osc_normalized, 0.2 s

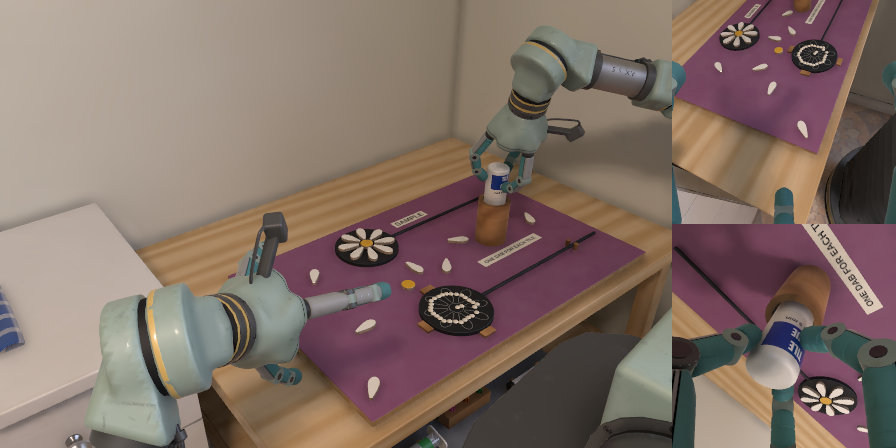R 522 -390 944, 30 -13 -94, -15 97 -18, 34, tips 0 -27 146, 19 10 146, -23 12 146. L 416 127 1015, 29 -83 -48, -78 -49 39, 142, tips 0 82 147, 71 -41 147, -71 -41 147. Base. Camera 12 445 1430, 64 -57 -52, -68 -73 -3

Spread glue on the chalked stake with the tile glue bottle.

[0.000, 0.000, 0.000, 0.000, 0.000, 0.000, -0.15, 0.006, -0.233, 0.050, 0.195, 0.119, 0.032, -0.188, 0.119, 0.050, 0.000, 0.000, 0.000, 0.000, 0.000, 0.000, -1.00, 0.000, 0.000, 0.000, 0.000, 0.000, 0.000, 0.000, 0.000, 0.000, 0.000, 0.000, 0.000]
